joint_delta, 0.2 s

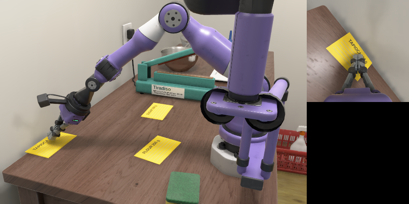R joints -11 45 91 -1 4 133, 494 95 28, 62 13 -77, 69 -56 46, 0. Camera -10 692 436, 31 -87 -39, -94 -34 1

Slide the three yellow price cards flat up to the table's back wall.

R486429560529534524501
